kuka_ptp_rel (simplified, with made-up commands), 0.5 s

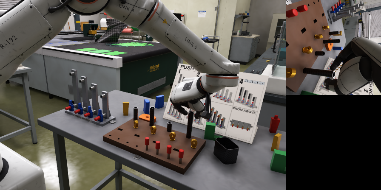R joints 38 46 78 -99 -81 32, 718 -265 110, 65 0 -76, 0 100 0, 15, tips 22 40 176, 22 90 178, 9 62 105, -14 57 93, -30 55 84. Torso joints 575. Base. Camera -53 -539 462, 79 51 -33, 55 -83 2

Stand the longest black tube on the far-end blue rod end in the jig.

PTP_REL {A1 -0.02, A2 0.21, A3 -0.05, A4 0.02, A5 0.12, A6 -0.18}
GRIP(2.2)
SET_thumb({thumb_x -0.6, thumb_y 6.1, thumb_z 0.1})
SET_index({index_x 0.6, index_y -9.3, index_z 0.2})
